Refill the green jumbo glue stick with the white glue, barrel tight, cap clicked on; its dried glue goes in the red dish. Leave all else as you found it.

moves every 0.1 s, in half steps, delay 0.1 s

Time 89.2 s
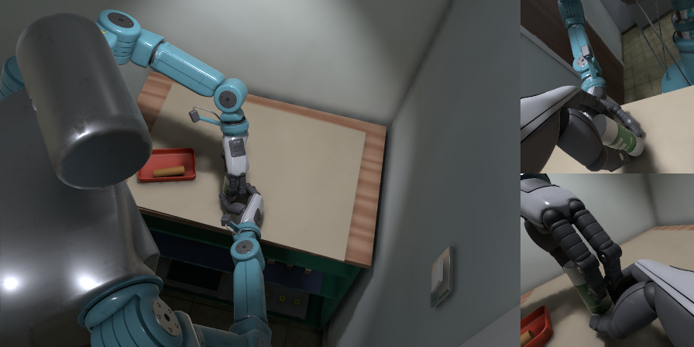C556 R513793428444541572579499561027t516525624i522566625m505569625e525746313 L513780429499600501453498588048t515485624i524422625m507422625e440712475

R497502497498530501500 L499500496498416501500e449524500
R497500499498530501500 L499500496498414501500e446560483
R496502499500530500500 L500500500500414500500t500495500i500504500m500504500e452576470
R496502499500528500500 L501500504500418500500t500494500i500505500m500505500
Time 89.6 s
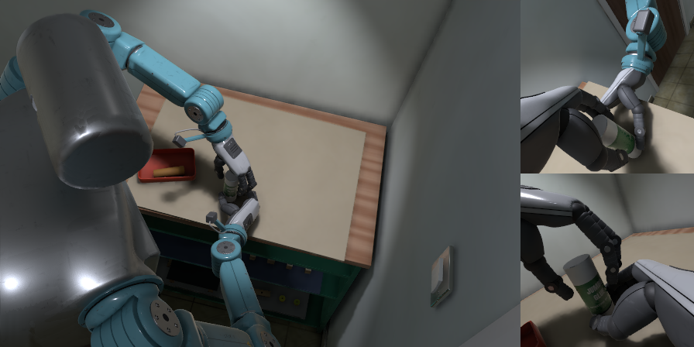C556 R513793428462541583591500542027t516525624i522566625m505569625e522747314 L513780428499600500410499544048t515485624i524422625m507422625e429722473

R496500499500524500500 L503500503501430497500i500505500m500505500
R497500499 L503500501501460497500t500495500i500505500m500505500
Lt500496500i500505500m500505500
Lt500496500i500505500m500505500
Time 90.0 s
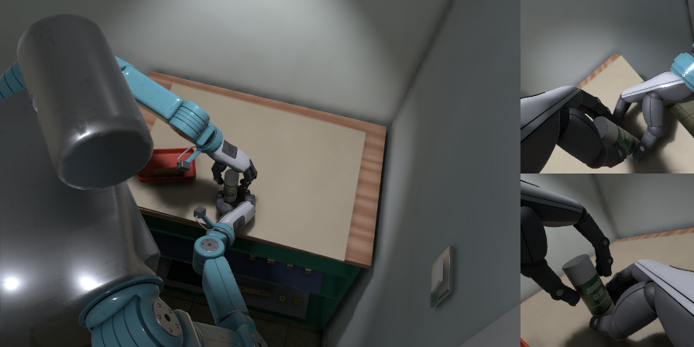C556 R513793428473541587596500529027t516525624i522566625m505569625e519749314 L513780428500600500400500506037t515479624i524428626m507428625e427728469

R500500500500500500500 Lt500501500i500506500m500505500
Li500505500m500505500
Li500503500m500501500
R501500502500498500500 L500500500500508500500t501487497i500504498m500504498
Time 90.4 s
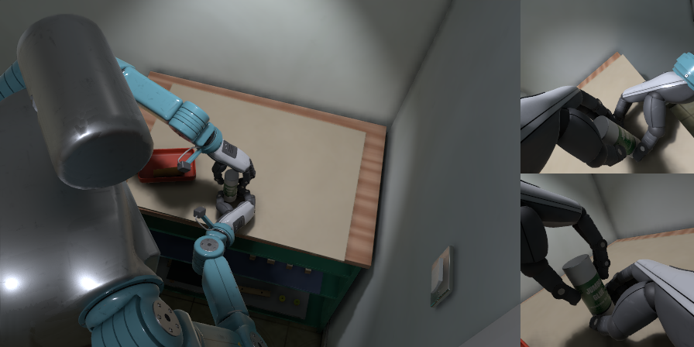C556 R513793428473542587596500529027t516525624i522566625m505569625e519749314 L513780428500600500400500505031t515480625i524434626m507434626e427728469

R503500501500488500500 L500502500501536502500t502473493i499509497m499509496
R504500501500478500500 L499502498501564502500t503464487i498515494m499515493
R505500503500472500500 L500500500500580500500t503466488e522446528
R505500503502470499500 L501500502498586501500i497516494
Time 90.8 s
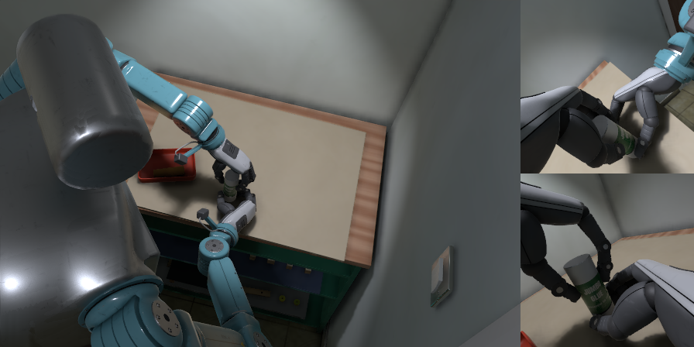C556 R513793428464542583592500539027t516525624i522566625m505568625e523747313 L513780428499600501407499537026t515475624i524434625m506434625e430721473

R505500503502468499500 L501500502498586501500i497516495m500515494
R503500503500468500500 L500500500499586498500
R501498504500470500500 L502500499499588498500
R503498503500470500500 L502500499498590501500
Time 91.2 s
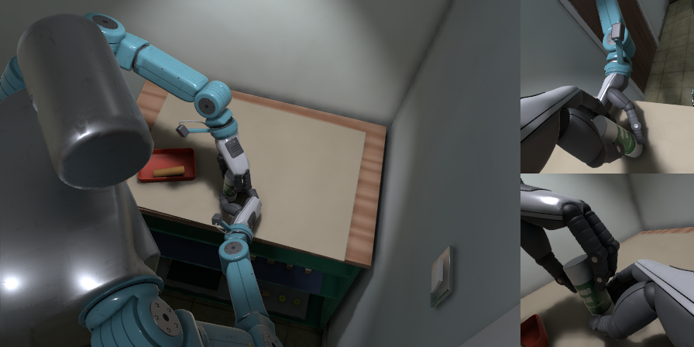C556 R513793428446541573580500560027t516525624i522566625m505568625e524746313 L513780428500600501447499585026t515475624i524434625m507434625e439717473

R503502503498470501500 L501500497498590501500
R503504501498468501500 L499500496500596500500
R503502501500464500500 L499500496500604500500
R501502504502462499500 L499500496500610500500e593486450
